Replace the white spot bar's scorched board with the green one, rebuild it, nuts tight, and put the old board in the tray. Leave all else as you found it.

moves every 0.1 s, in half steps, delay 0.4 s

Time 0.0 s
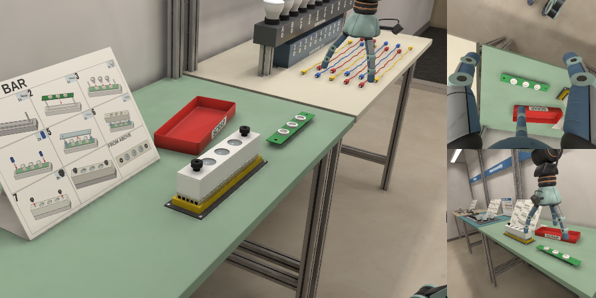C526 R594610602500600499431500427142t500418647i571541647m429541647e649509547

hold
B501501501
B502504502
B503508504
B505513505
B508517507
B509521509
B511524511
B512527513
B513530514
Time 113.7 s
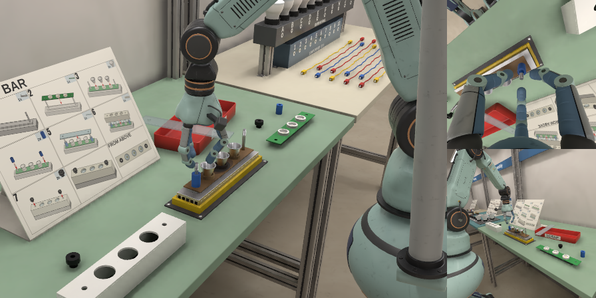C526 R492633505501600500400501500034t500475646i522512646m478513646e559515498

R500522500
R502542501
R500544500
R500534500
R500528500
R500522500
R500514500
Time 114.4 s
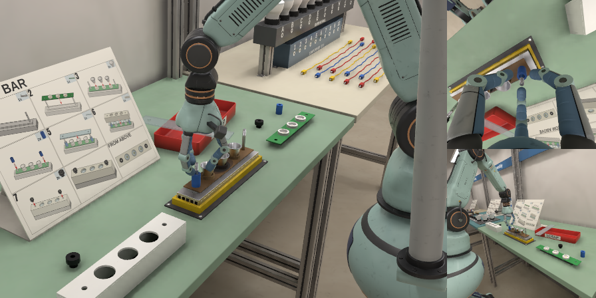C526 R492638505501600500400501500034t500475646i522512646m478513646e556516498

hold
hold
Rt500505500i496498500m505497500
Rt500511500i491495500m510494500
Rt500511500i491495500m510494500
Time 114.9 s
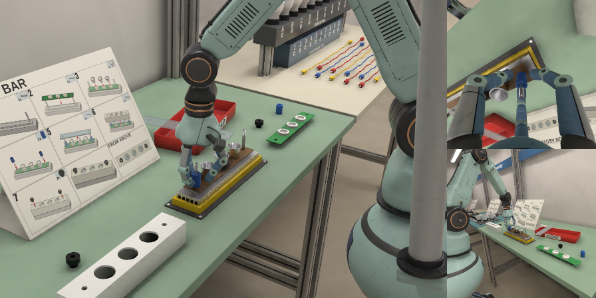C526 R492644505500600500400500500034t500475646i522512646m478513646e552519499

Rt500503500i498499500m502499499
Rt500502499i496498498m505497497
Rt500501498
Rt500502499m505497498
hold
Rt500502500i497499499m505497498
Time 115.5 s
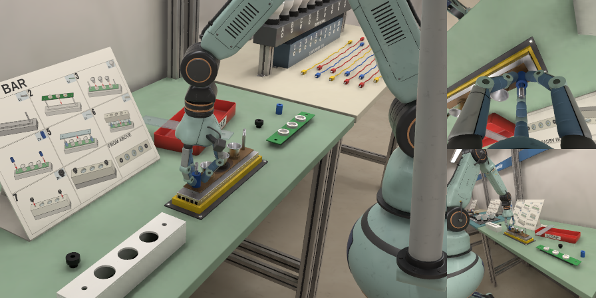C526 R492644505500600500400500500017t500485647i515508646m485509647e552519499

Rt500503499i496498498m506497497
hold
R500496500t500502499
R500482500
R501466498i496498499m506497498
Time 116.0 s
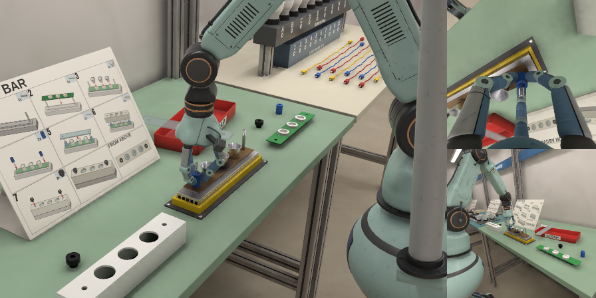C526 R492644505500600500400500500016t500485646i514508645m485508646e552519499

R501454498
R500450500
R500450500
R497454498
R483464489500508500500
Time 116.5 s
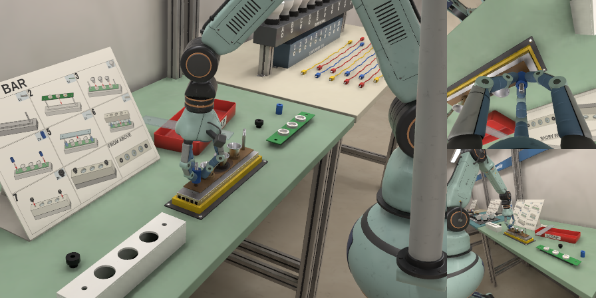C526 R492640505500600500400500500015t500485646i514507645m485508646e554517498

R463480476500516500500
R436508459500524500500i496499498
R416534446500532500500
R405548440499534502500t500503499i495499498m506497497
R403554439499534502500i495498498m507496497
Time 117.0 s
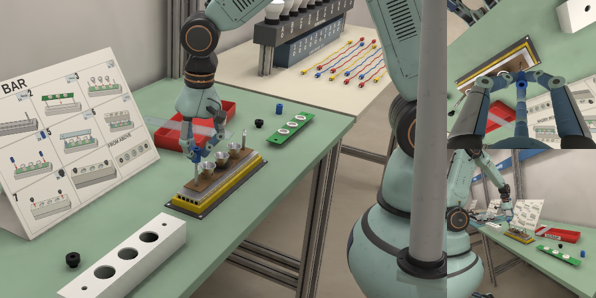C526 R491628504500600500400500502015t500485646i514507646m486508646e560514497

R411562442499534502500t500504498i494498497m508496496
R417568447499534502500i493497497
R438572460499528502500
R461568475500520503500
R483548489500512503500
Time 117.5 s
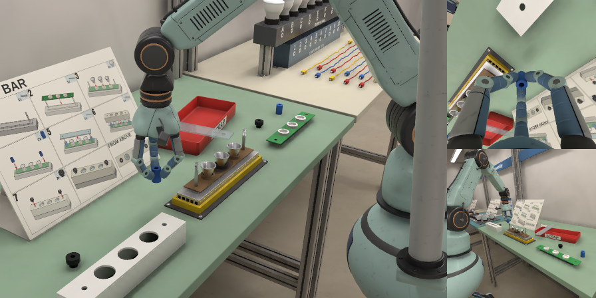C526 R469636490501600500404501529015t500485646i514507646m486508646e541525493

R495528496
R500516500t500503499i495498498m507497497
R500512500t500502499i496499498m506497497
R499504502499500502500
hold
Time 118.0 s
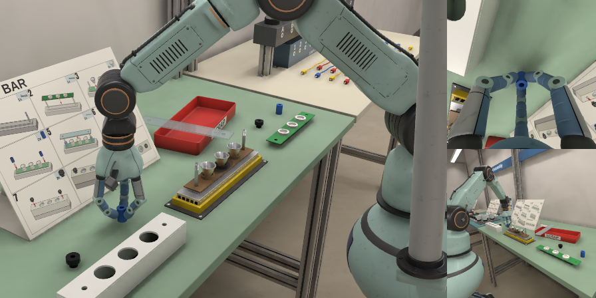C526 R455653481501600500413501550015t500485645i513507645m486508646e526540488

hold
hold
R500502500500498500500t500501500i498499500m503499499
Rt500500501i499500500m500500501
Rt500498500i502501500m498501500
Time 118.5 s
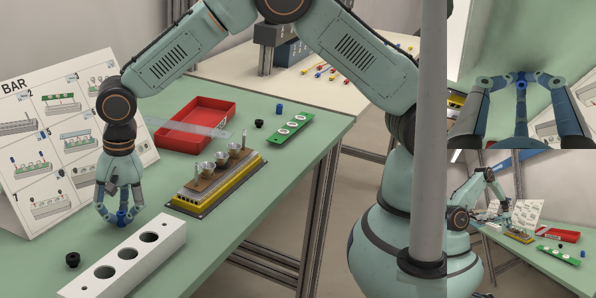C526 R455655481500600500414500550015t500485646i514507645m486508646e525541488

Rt500496500i504502500m496502500
Rt500492499i507504500m493504499
R500500500t500493500i506504500m494504500
hold
Rt500498501i502502501
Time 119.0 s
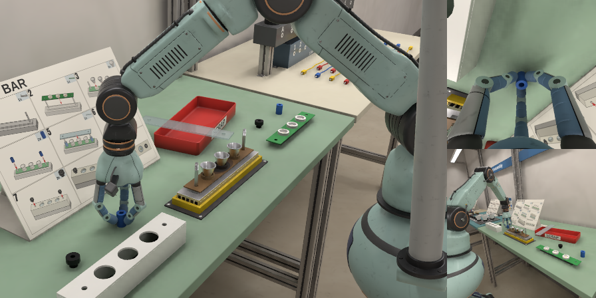C526 R455655481500600500413500550018t500483646i515508646m485508647e525541488

R500496500
R500474500
R502450501t500493500i505503500m495503500
R511432509i506504500m494504500
R524424518
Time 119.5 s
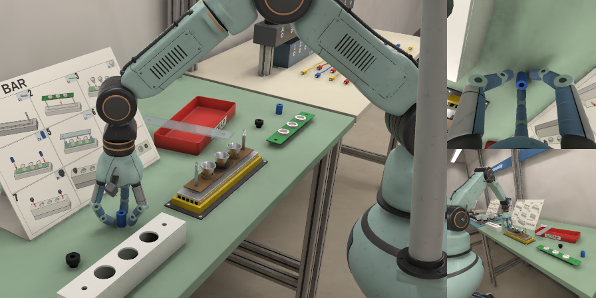C526 R455655481500600500413500550033t500476646i521512646m479512646e525541488

R546428538t500497500m497502500
R569438555
R581454565
R588468570501502498500
R589476571
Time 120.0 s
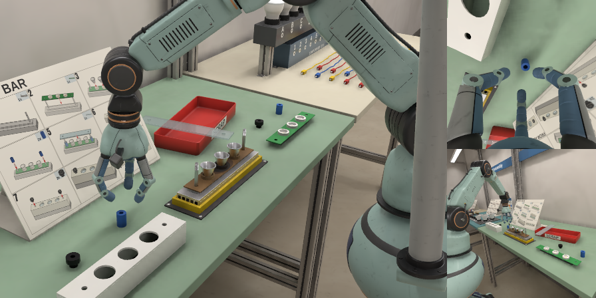C526 R459640484500600500413500550046t500469647i527516647m473516646e532534489

R591478572
R588484570
R583494566
R562512550
R542528534
